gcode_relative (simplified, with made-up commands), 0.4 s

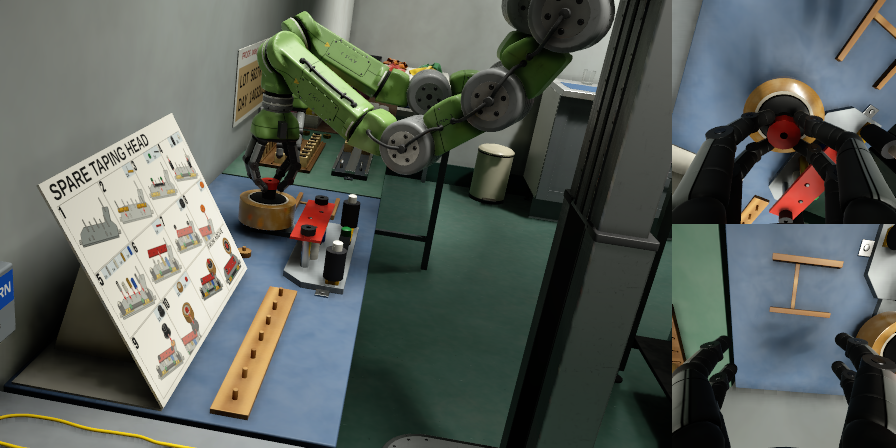R 554 -197 130, 0 0 -100, -13 99 0, 116, tips 19 -67 147, 18 66 147, -18 66 147, -18 -66 147. L 554 13 104, 0 0 -100, -87 -50 0, 20, tips 18 18 147, 18 -18 147, -18 -18 147, -18 18 147. Base. Camera 321 1301 525, 6 -93 -35, -99 -12 13

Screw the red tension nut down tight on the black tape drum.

T2 G91 G1 X0.2 Y-0.8 Z-0.4 A0.0 B0.1 C-44.3 S0.0
T2 M100 (thumb) 0.2 -12.1 -6.5
T2 M100 (index) 0.0 20.4 -9.5
T2 M100 (middle) 0.0 21.3 -9.4
T2 M100 (ring) 0.0 -17.5 -9.1
